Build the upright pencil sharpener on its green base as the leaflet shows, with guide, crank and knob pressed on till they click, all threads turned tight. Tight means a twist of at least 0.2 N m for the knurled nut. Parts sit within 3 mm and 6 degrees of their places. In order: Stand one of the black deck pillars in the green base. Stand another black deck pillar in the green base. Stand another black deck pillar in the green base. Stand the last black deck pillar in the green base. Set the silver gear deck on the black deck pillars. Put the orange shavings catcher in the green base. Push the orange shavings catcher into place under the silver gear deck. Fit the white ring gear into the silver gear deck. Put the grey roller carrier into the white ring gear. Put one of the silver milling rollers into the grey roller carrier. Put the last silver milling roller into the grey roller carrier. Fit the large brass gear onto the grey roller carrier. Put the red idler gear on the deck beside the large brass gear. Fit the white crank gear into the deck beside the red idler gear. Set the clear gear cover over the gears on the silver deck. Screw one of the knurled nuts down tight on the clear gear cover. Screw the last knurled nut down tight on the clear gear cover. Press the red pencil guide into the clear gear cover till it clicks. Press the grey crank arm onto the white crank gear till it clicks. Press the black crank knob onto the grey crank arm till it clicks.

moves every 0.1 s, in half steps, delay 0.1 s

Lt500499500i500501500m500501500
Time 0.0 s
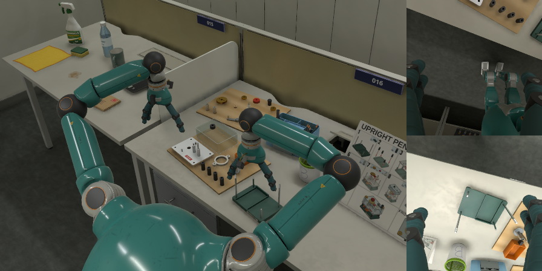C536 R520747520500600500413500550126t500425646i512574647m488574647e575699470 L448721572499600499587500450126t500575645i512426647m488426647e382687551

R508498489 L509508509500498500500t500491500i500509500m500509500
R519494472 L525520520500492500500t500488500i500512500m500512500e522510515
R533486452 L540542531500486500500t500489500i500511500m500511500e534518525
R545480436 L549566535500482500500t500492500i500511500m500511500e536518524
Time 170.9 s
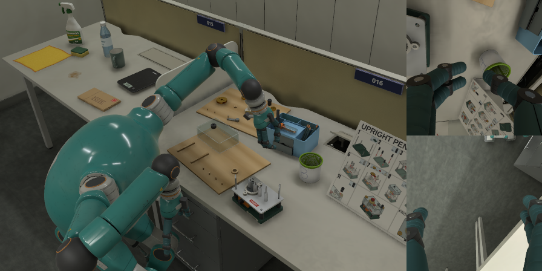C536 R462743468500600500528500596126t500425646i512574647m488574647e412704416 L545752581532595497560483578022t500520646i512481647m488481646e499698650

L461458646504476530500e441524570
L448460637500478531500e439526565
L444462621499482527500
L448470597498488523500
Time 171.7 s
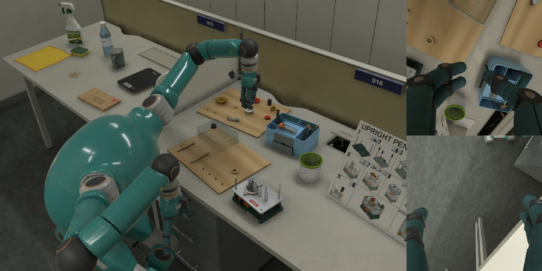C536 R462743468500600500528500596126t500425646i512574647m488574647e412704416 L528739624500600499545501589022t500521646i512481647m488481646e477707672

hold
L504498501i500499500m500499500
L517484510497500497500t500509500i500491500m500491500
L531474523493500491500t500517500i500482500m500482500
L538482554493500491500t500519500i500481500m500481500
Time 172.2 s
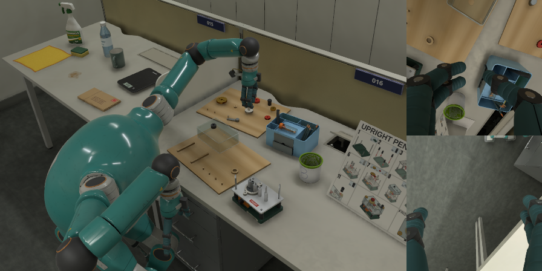C536 R462743468500600500528500596126t500425646i512574647m488574647e412704416 L529737625501600499545501589026t500522646i512479647m488479646e477706672

L539500583498500494500
L533516599504500499500m500493500
L524524603i500497500
L516530603505500505500
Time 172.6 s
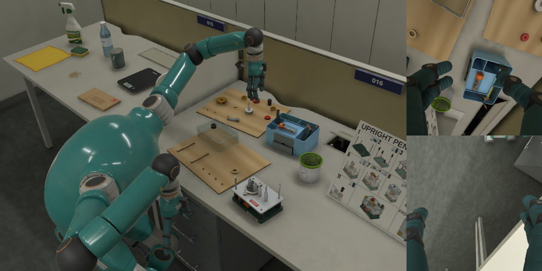C536 R462743468500600500528500596126t500425646i512574647m488574647e412704416 L537736640505600496545501589062t500540646i512461647m488461647e474708674

L512534603508500506500
L511536601505500505500
L511538601503500503500
L511544601
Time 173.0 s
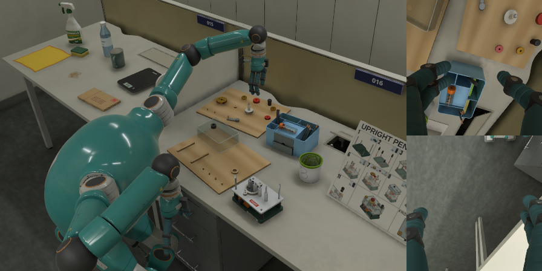C536 R462743468500600500528500596126t500425646i512574647m488574647e412704416 L540742660501600499545500589063t500541646i512460647m488460647e471709676

L511546599
L508548597502500499500
L504550596
L495552595
